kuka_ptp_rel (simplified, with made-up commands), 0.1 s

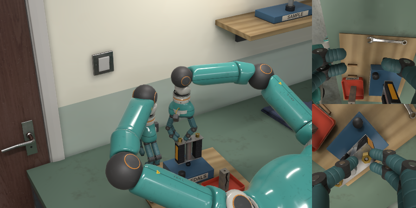R joints 143 38 -84 77 119 -95 37, 487 31 1062, -1 0 -100, 83 56 -1, 16, tips 0 -17 146, 12 16 146, -12 16 146. L joints 153 82 -99 107 -57 97 40, 438 233 1082, 0 1 -100, 97 -26 0, 46, tips 0 32 129, 12 -31 131, -12 -31 131. Torso joints 386. Base. Camera -500 986 1962, 67 -57 -49, -65 -76 -1

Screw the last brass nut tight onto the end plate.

R: PTP_REL {A1 -1.27, A2 -0.15, A3 2.16, A4 0.17, A5 -1.64, A6 -1.12, A7 -11.07}
R: GRIP(16.2)
